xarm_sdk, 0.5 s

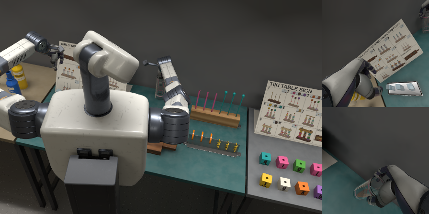R 784 -221 139, 0 0 -100, 99 -12 0, 51, tips 15 11 125, 24 77 125, 6 78 125, -10 40 63, -21 40 56. L 649 302 311, 0 0 -100, -97 26 0, 27, tips 15 -18 124, 15 -76 126, 6 -43 75, -10 -40 66, -21 -39 59. Base. Camera -574 -132 1281, 70 -5 -71, 0 -100 7
right.set_servo_cartesian([784.4, -220.7, 139.0, -180.0, -0.1, 82.8])
right.set_gripper_position(455)
right.move_thumb(15.0, 11.1, 124.6)
right.move_index(23.7, 77.2, 125.5)
right.move_middle(6.0, 77.6, 124.8)
right.move_ring(-10.2, 40.0, 62.9)
right.move_little(-21.0, 39.5, 56.5)
left.set_servo_cartesian([649.5, 301.9, 310.9, 179.9, 0.1, -104.9])
left.set_gripper_position(236)
left.move_thumb(14.8, -17.9, 124.4)
left.move_index(15.0, -75.5, 125.5)
left.move_middle(6.1, -43.5, 74.6)
left.move_ring(-9.8, -40.3, 66.1)
left.move_little(-21.3, -38.9, 59.4)
base.move(0.0, 0.0, 0.0)

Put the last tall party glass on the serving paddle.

right.set_servo_cartesian([738.1, -214.7, 195.5, -180.1, -0.2, 82.8])
right.set_gripper_position(322)
right.move_thumb(16.0, 28.6, 122.4)
right.move_index(22.9, 65.5, 123.4)
right.move_middle(6.5, 69.1, 122.6)
right.move_ring(-10.1, 40.9, 57.6)
right.move_little(-21.3, 40.6, 52.6)
left.set_servo_cartesian([614.6, 257.9, 227.5, 179.7, 0.2, -122.7])
left.set_gripper_position(234)
left.move_thumb(14.7, -18.1, 124.6)
left.move_index(14.9, -75.7, 125.6)
left.move_middle(6.0, -42.8, 74.0)
left.move_ring(-9.9, -40.4, 65.5)
left.move_little(-20.7, -39.0, 59.5)
